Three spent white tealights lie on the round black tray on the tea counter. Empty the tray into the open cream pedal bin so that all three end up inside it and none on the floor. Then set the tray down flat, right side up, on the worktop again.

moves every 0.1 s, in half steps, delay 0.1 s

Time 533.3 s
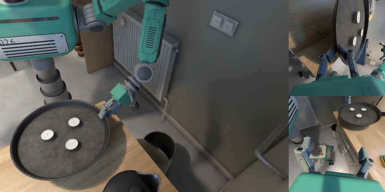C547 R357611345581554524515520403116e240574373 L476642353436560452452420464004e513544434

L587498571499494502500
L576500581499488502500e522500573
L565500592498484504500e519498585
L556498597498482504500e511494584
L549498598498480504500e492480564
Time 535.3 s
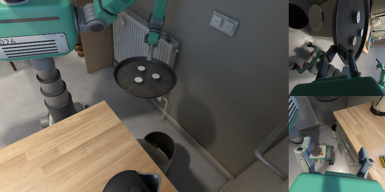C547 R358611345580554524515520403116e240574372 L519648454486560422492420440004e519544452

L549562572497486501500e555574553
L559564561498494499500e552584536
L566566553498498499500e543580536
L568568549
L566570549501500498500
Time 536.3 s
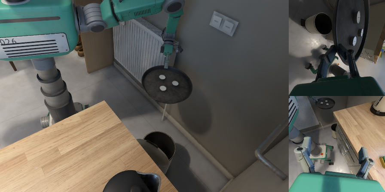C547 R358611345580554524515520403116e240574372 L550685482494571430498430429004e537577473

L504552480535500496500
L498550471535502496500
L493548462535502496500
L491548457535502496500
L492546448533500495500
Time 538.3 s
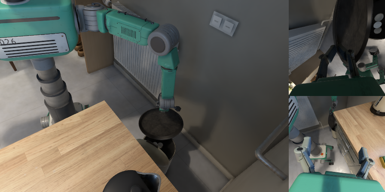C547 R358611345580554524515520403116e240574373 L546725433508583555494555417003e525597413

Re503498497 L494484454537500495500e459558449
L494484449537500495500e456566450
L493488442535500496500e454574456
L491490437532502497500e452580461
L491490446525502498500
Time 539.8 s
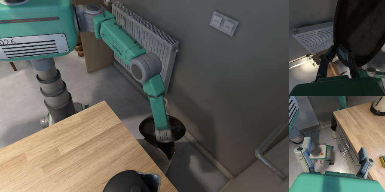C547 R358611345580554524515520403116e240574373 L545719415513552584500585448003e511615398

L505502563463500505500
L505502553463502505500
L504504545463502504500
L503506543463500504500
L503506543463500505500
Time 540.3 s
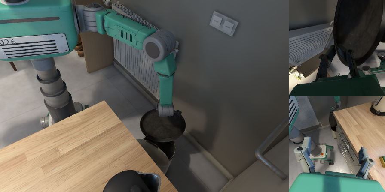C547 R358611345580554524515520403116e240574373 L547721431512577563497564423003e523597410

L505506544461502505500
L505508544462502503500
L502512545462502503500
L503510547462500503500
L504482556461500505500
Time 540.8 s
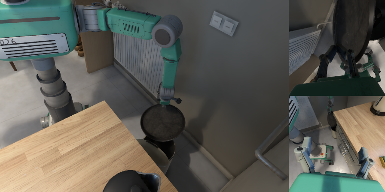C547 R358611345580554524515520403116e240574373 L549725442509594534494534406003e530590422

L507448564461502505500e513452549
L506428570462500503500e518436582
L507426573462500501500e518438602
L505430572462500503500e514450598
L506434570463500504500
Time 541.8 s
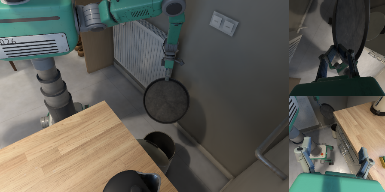C547 R358611345580554524515520403116e240574372 L552698475502594467493467406003e536572456

L500438535459500504500
L496436524459500504500
L485436513460500502500
L468434493462500503500
L448432475463500504500
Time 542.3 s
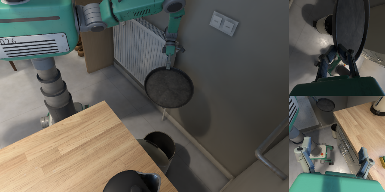C547 R358611345580554524515520403116e240574372 L552683483498578437495437423004e536574467

L434428462471500502500
L428426455479500502500
L427426453
L427426453
L428426451496502500500
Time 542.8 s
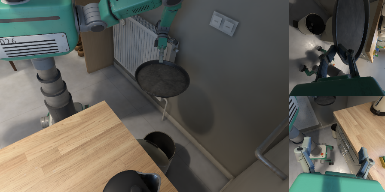C547 R358611345580554524515520403116e240574372 L536666474497564423496423436004e533565463

L431430448495504502500
L440434437497510503500
L451438424497518501500
L461446411497524501500e440450419
L470456404496524500500e437458420
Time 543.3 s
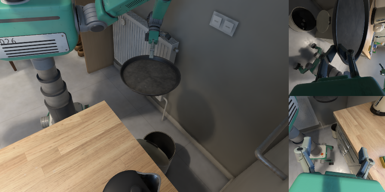C547 R358611345580555524515520403116e240573372 L520649458492564423492423437004e521548446

L479466399496526500500
L484476397497528501500
L488484394497528503500
L490492393497528501500
L493496392496526500500e452498444
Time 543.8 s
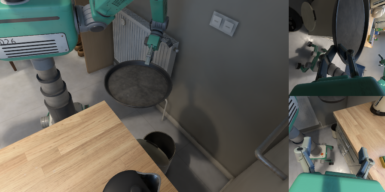C547 R358611345580554524515520403116e240574372 L515641431474564428478423440004e504540426

L492496394496526500500e456506446
L490496393497526503500e458508451
L486498393497526501500e460508456
L481498393496524500500e461510459
L479498394496524500500e463514460
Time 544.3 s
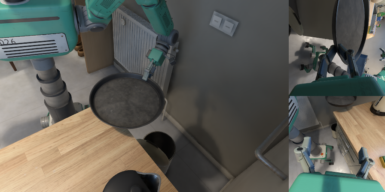C547 R358611345580554524515520403116e240574373 L512641403457564437465423447004e490540411

L474498395497522503500e464516462
L470498395497522503500e466516463
L464498397497520503500e465518465
L459498399497520501500e464518467
L453498403497518501500e464520469
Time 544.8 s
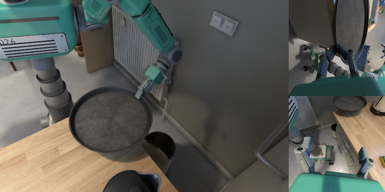C547 R358611345580554524515520403116e240574373 L505642375444564447455423455004e479544401

L446496404495516502500e463518471
L436496413497512503500e458516475
L427498422497508503500e453512477
L419498430e447508481
L413498434e459498493
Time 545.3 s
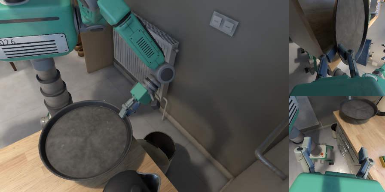C547 R358611345580554524515520403116e240574373 L490642352438564455449423461004e466547394

L412504437e475492502
L417514440e498496505
L434540451e509518489
L454562466499500502500e510538472
L477554483506500492500e496528479
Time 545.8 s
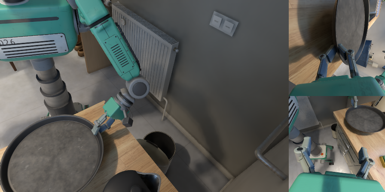C547 R357612345581554524515520403116e240574373 L468647336438564454449423461004e458547393

L492528492513500480500e480504496
L499510502518500473500e469490506
L500508504521500472500e465490504
L499510502518500475500e471496501
L501508498513500480500e480498500
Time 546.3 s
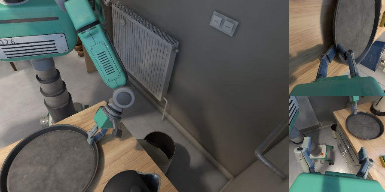C547 R357611345581554524515520403116e240574373 L465656333451579464437439452003e452548391

L502506501510500487500e491500500
L503504503507500490510e498502499
hold
L501502503e513500501
hold
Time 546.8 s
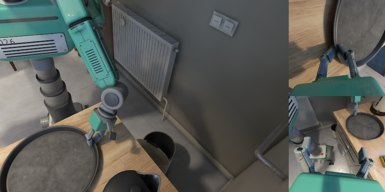C547 R357611345581554524515520403116e240573372 L465657333461587471430452448007e450547392

hold
hold
hold
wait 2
L506488507e513492506
L512474512500500500506e525480518
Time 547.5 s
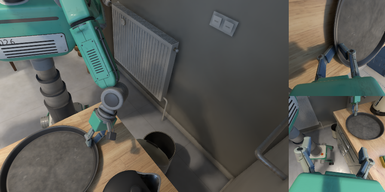C547 R357611345581554524515520403116e240573373 L465658333461587471430451448014e451546393

L521452516e517470525
L527436523500500500540
L531420524500500500540
L533412525500500500540
L533410525500500500540
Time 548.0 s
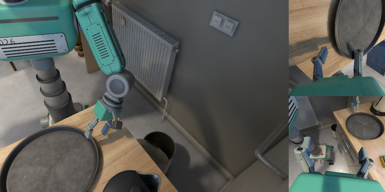C547 R357611345581554524515520403116e240573372 L470645337461587471430451448061e454537400

L527418523502500501540
L519440517502500501517
L511464509
L507484505
hold
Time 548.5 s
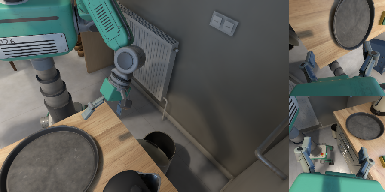C547 R357611345581554524515520403116e240573372 L476627341461588471430452447116e452530409

L501496503
hold
hold
hold
hold
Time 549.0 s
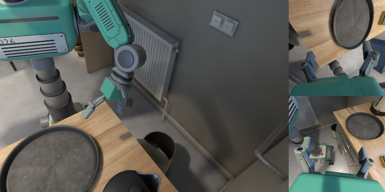C547 R357611345581554524515520403116e240573373 L476627341461588471430452447116e452529410

hold
hold
hold
L501498503
hold
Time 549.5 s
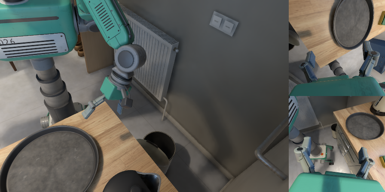C547 R357611345581554524515520403116e240573373 L476627341461588471430452447116e452529410

done
